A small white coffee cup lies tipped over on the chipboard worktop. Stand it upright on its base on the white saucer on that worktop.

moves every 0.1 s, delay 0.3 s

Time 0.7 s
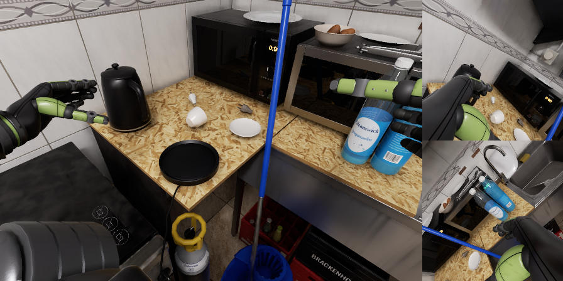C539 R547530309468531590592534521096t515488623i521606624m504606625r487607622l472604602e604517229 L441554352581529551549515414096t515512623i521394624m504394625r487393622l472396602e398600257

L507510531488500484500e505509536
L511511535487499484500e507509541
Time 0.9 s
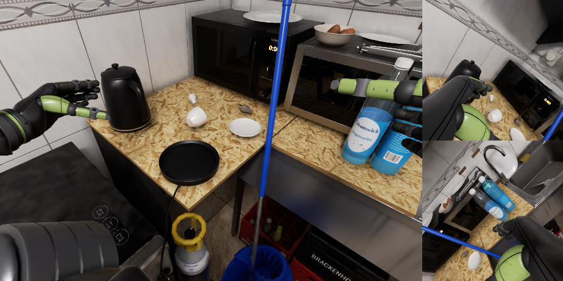C539 R547530309468531590592534521096t515488623i521606624m504606625r487607622l472604602e604517229 L441556356584524550550506413096t515512623i521394624m504394625r487393622l472396602e399602262

L514513538485499485500e508506543
L518515540485499488500e510504545
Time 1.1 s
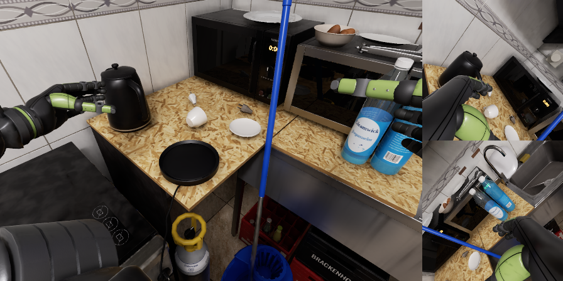C539 R547530309468531590592534521096t515488623i521606624m504606625r487607622l472604602e605517229 L442557363586518548549492413096t515512623i521394624m504394625r487393622l472396602e400604270

L522517539486498492500e513502543
L525520537487498497500e514500540
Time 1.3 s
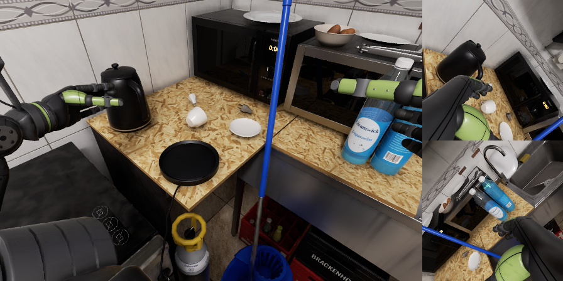C539 R547530309468531590592534521096t515488623i521606624m504606625r487607622l472604602e605517229 L444560371588512546548477415096t515512623i521394624m504394625r487393622l472396602e402605279

L528522534489500502500e515499538
L530524530491501506500e516498534
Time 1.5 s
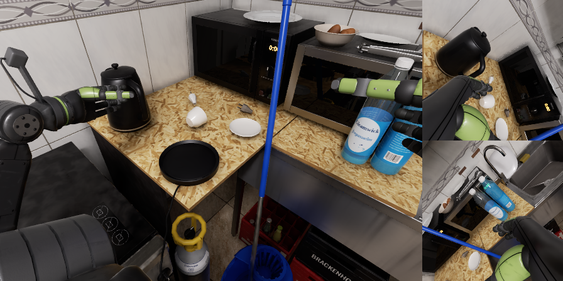C539 R547530309468531590592534521096t515488623i521606624m504606625r487607622l472604602e605517229 L449563380589509545545464419096t515512623i521394624m504394625r487393622l472396602e405606289

L533526528492501510500e517497533
L533525525494501513500e517496531
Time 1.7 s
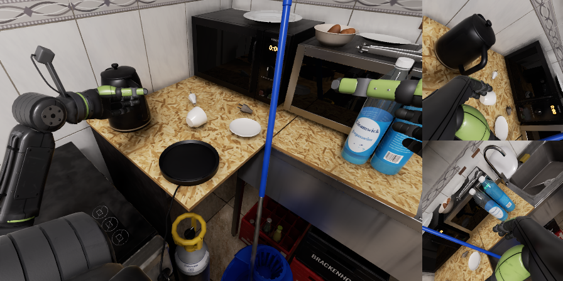C539 R547530309468531590592534521096t515488623i521606624m504606625r487607622l472604602e605517229 L454569388588512545545455423096t515512623i521394624m504394625r487393622l472396602e408606297

L532524523496502514500e516495529
L530522521497502516500e516492528
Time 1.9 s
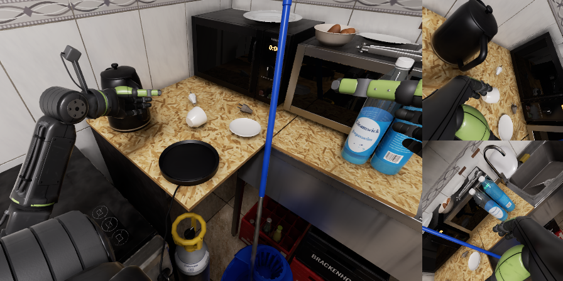C539 R547530309468531590592534521096t515488623i521606624m504606625r487607622l472604602e605517229 L461575395588520543547453425096t515512623i521394624m504394625r487393622l472396602e412605304

L526519519498501517500e515490526
L522517518498500518500e515488525
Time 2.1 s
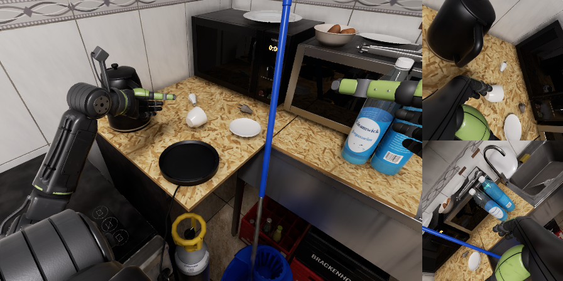C539 R547530309468531590592534521096t515488623i521606624m504606625r487607622l472604602e604517228 L468581400586531541551455427096t515512623i521394624m504394625r487393622l472396602e415604311

L518515517499499519500e514488523
L513511516501499519500e512486521
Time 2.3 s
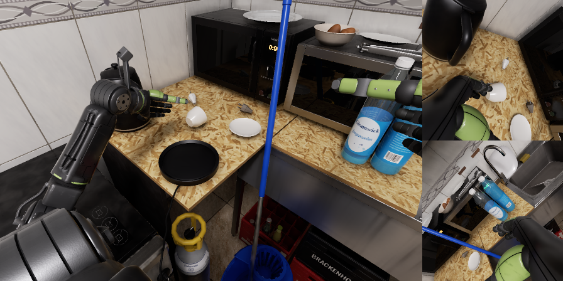C539 R547530309468531590592534521096t515488623i521606624m504606625r487607622l472604602e604517228 L475586405582542539555460427096t515512623i521394624m504394625r487393622l472396602e419602317

L509508515501498519500e511486519
L504505514502498519500
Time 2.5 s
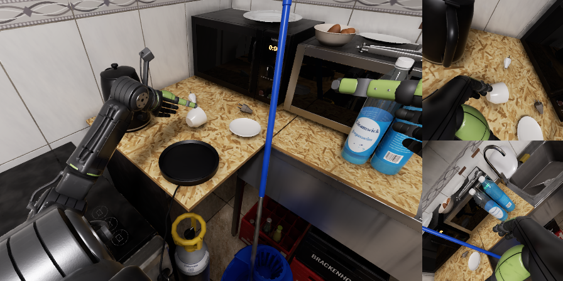C539 R547530309468531590592534521096t515488623i521606624m504606625r487607622l472604602e604517228 L479591409576553538560466427096t515512623i521394624m504394625r487393622l472396602e422599322

L500503514503497519500
L497500513503497517500
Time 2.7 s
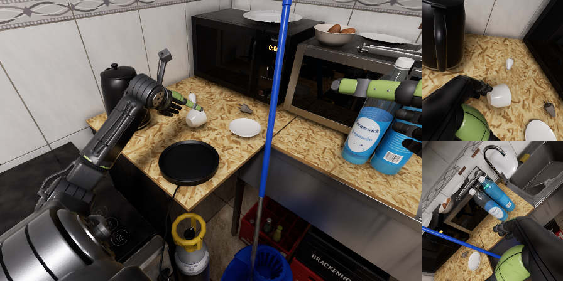C539 R547530309468531590592534521096t515488623i521606624m504606625r487607622l472604602e604517228 L481594413567563539565476428096t515512623i521394624m504394625r487393622l472396602e424596326

L495498511503496515500e505486512
L493496510503496514500e502486510
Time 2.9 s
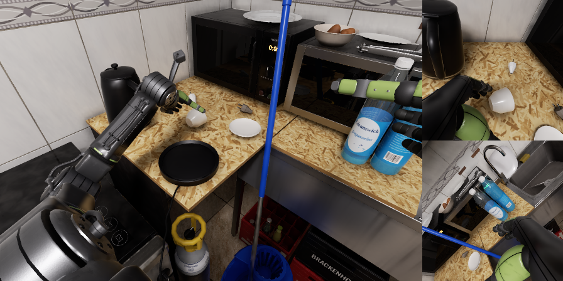C539 R547530309468531590592534521096t515488623i521606624m504606625r487607622l472604602e604517228 L481595418553574542570490429096t515512623i521394624m504394625r487393622l472396602e426593329

L492495508503497513500e503488508
L492494507503497511500e502490506
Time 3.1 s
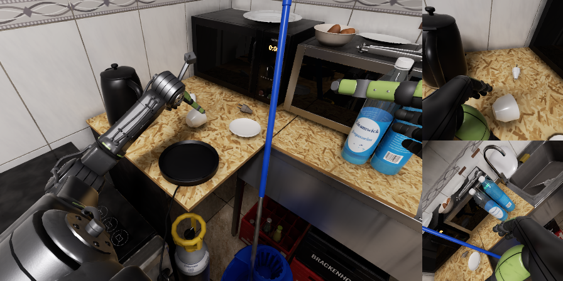C539 R547530309468531590592534521096t515488623i521606624m504606625r487607622l472604602e604517228 L480596420546577544572498430096t515512623i521394624m504394625r487393622l472396602e427590332

L492495506503497509500e502492505
L494496504502497507500e502495504
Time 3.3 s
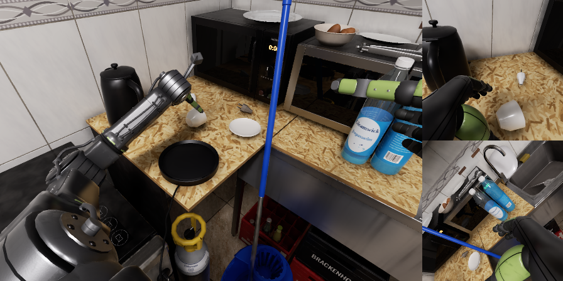C539 R547530309468531590592534521096t515488623i521606624m504606625r487607622l472604602e604517228 L478595423534581548574509433096t515512623i521394624m504394625r487393622l472396602e428587334

L495496502501498505500e502496503
L497496500501499503500e502498502
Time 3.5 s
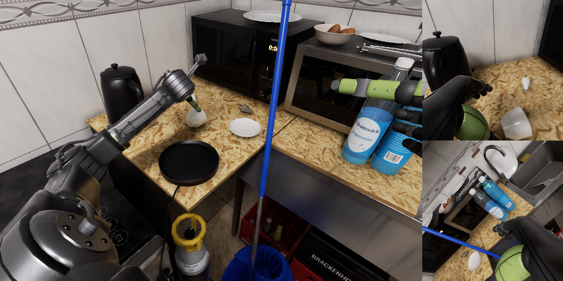C539 R547530309468531590592534521096t515488623i521606624m504606625r487607622l472604602e604517228 L476594424528582550574514434096t515512623i521394624m504394625r487393622l472396602e428585335

Le501499501
hold
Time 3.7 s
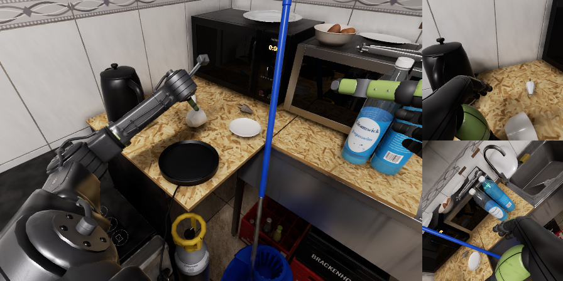C539 R547530309468531590592534521096t515488623i521606624m504606625r487607622l472604602e604517228 L475593426523583551575519436096t515512623i521394624m504394625r487393622l472396602e428584336

hold
hold
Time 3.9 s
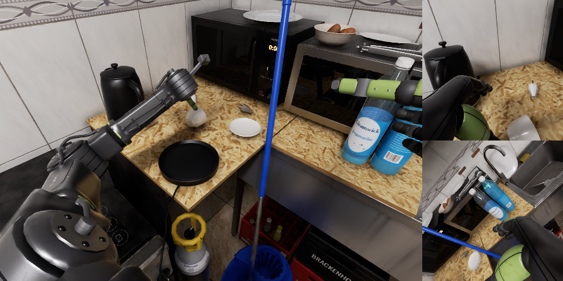C539 R547530309468531590592534521096t515488623i521606624m504606625r487607622l472604602e604517228 L474593426521583552575520437096t515512623i521394624m504394625r487393622l472396602e428584336

hold
L501497498
L501497497
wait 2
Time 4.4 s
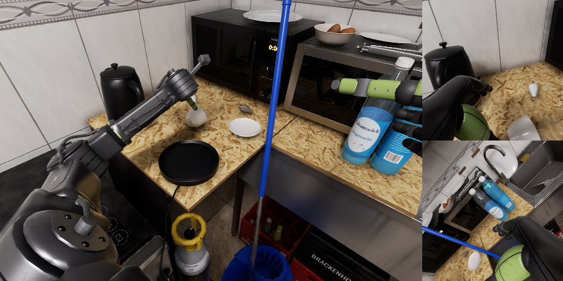C539 R547530309468531590592534521096t515488623i521606624m504606625r487607622l472604602e604517228 L474593426521583552575520437096t515512623i521394624m504394625r487393622l472396602e429584336

L500500500
L505510504
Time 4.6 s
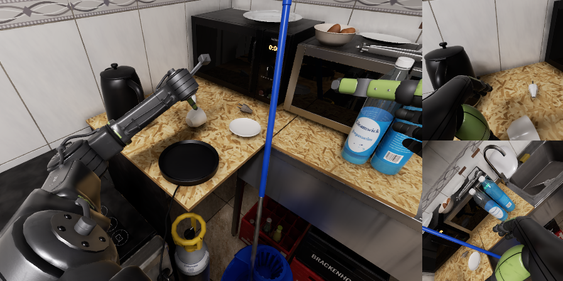C539 R547530309468531590592534521096t515488623i521606624m504606625r487607622l472604602e604517228 L474593425521583552575520437096t515512623i521394624m504394625r487393622l472396602e428584336

L511523508
L517535514500501500500
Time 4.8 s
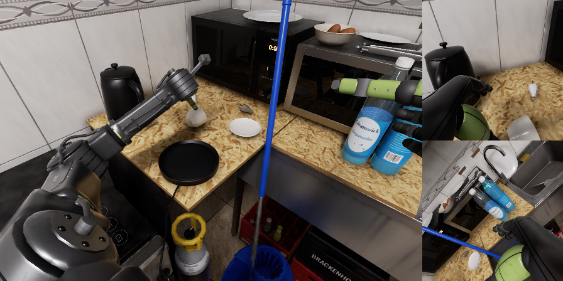C539 R547530309468531590592534521096t515488623i521606624m504606625r487607622l472604602e604517228 L474593426521583552575520437096t515512623i521394624m504394625r487393622l472396602e429584336

L519542518
L516540519
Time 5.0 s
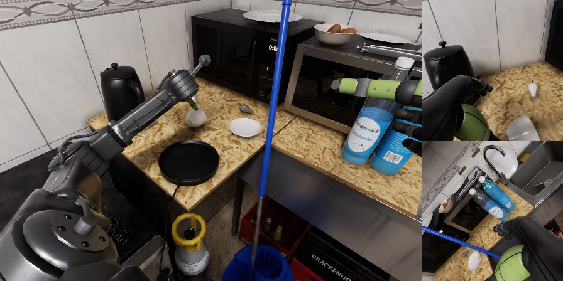C539 R547530309468531590592534521096t515488623i521606624m504606625r487607622l472604602e604517228 L476596427521583552575520437096t515512623i521394624m504394625r487393622l472396602e432586336

L511532516501500500500
L506522511
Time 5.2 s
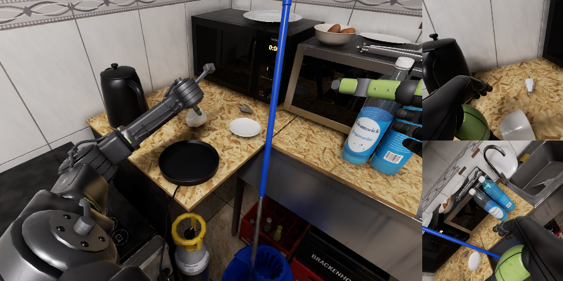C539 R547530309468531590592534521096t515488623i521606624m504606625r487607622l472604602e604517228 L481608432522583551574520436096t515512623i521394624m504394625r487393622l472396602e437590336

L503513507
L502504503
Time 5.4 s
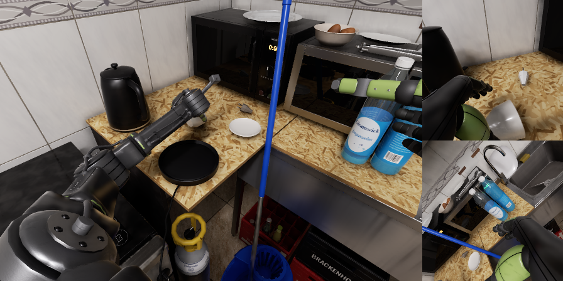C539 R547530309468531590592534521096t515488623i521606624m504606625r487607622l472604602e604517228 L483614435522583551574520436096t515512623i521394624m504394625r487393622l472396602e442593336

Le501497502
hold
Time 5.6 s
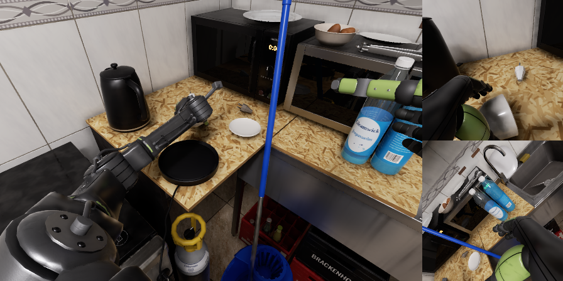C539 R547530309468531590592534521096t515488623i521606624m504606625r487607622l472604602e604517228 L484618438522583551574521436096t515512623i521394624m504394625r487393622l472396602e444594336

hold
hold
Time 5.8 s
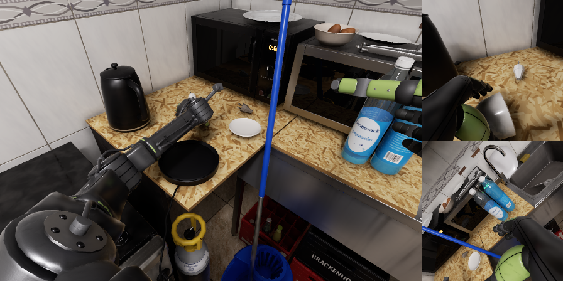C539 R547530309468531590592534521096t515488623i521606624m504606625r487607622l472604602e604517228 L485619438522583552574521436096t515512623i521394624m504394625r487393622l472396602e445593337

hold
Lt500489501i500511501m500512500r500512500l500509504
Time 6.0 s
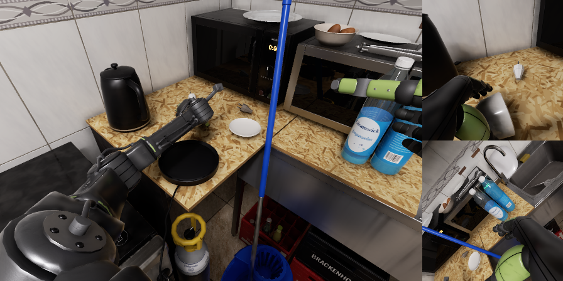C539 R547530309468531590592534521096t515488623i521606624m504606625r487607622l472604602e604517228 L485619438522583552574521436096t515512623i521394624m504394625r487393622l472396602e444593337

hold
Lt500487501i500513500m500512500r500511500l500507503
Lt500488500i500511500m500512500r500512500l501508503
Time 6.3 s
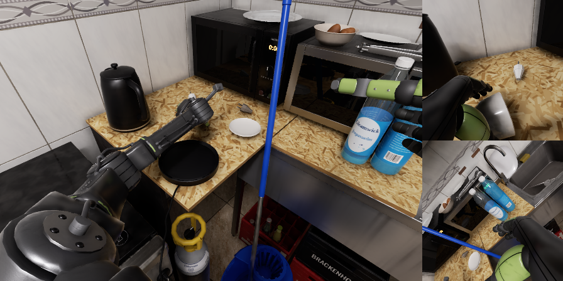C539 R547530309468531590592534521096t515488623i521606624m504606625r487607622l472604602e604517228 L485619438522583552574521436096t515509624i521398625m504397625r488396622l472398604e444593337

Lt500488500i500512500m500512500r500512500l501513503
Lt500497500i500501500m500503500r500507500l500508502
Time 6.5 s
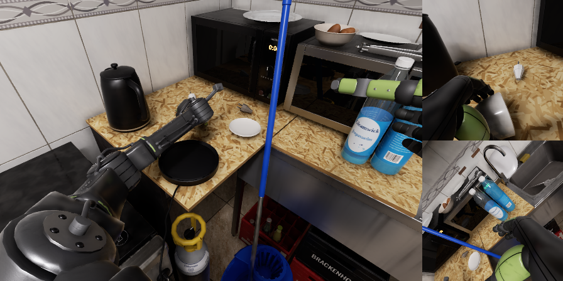C539 R547530309468531590592534521096t515488623i521606624m504606625r487607622l472604602e604517228 L485619438522583552574521436076t515499625i521409625m504407625r488406622l472405606e444593337

Lt500490500i500505500l500502501
Lt501477499i500511500m500502500
